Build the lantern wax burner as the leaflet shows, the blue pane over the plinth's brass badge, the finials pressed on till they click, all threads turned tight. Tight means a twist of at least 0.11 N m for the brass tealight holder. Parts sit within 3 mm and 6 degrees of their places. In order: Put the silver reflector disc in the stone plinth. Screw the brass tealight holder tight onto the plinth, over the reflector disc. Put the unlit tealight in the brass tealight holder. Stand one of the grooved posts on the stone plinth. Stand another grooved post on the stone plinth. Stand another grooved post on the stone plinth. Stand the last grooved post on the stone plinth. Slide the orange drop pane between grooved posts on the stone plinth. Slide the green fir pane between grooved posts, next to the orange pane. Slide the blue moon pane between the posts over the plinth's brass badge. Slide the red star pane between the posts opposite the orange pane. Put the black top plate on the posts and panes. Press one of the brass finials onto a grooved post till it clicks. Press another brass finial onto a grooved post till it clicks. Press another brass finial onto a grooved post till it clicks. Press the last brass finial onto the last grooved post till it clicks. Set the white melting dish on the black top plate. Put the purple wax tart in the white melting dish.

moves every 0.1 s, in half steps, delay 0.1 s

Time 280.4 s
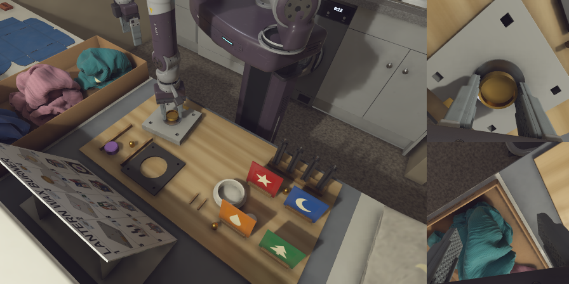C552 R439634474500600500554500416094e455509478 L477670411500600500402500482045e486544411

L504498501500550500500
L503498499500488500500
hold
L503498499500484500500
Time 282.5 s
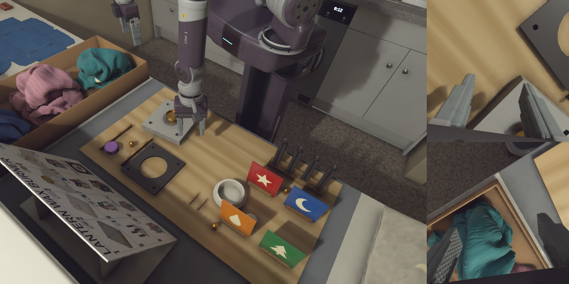C552 R439634474501600500554500416094e455509478 L496663383499600492400499496056e508537394

L572500394484498498500e567508456
Re500500500 L572502396484498498500e561510456
Re498500499 L572504396484498498500e558514457
L572502394484500498500e554514456
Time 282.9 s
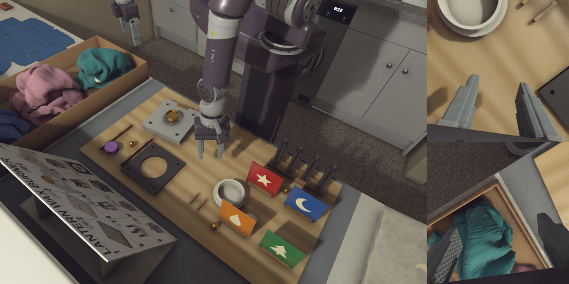C552 R438634474500600500554500416094e455509478 L512663360500598482400499494047e523540383

Re500500500 L572504394484500498500e552516455
Re498500499 L572506396484498498500e549518454
Re496500499 L572508396486498497500e546520449
Re496500499 L568510399488498498500e543522445
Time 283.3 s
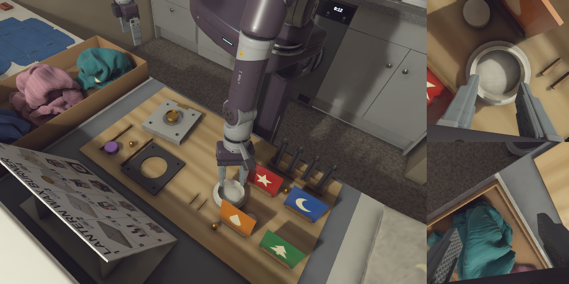C552 R439634474500600500554500416094e455508478 L525665340501596473400499494047e535543373

L561512414490498498500e534522446
Re498500499 L546512436492500499500e528522463
L526510463494500498500e514518479
Re498500499 L511504483e505512493
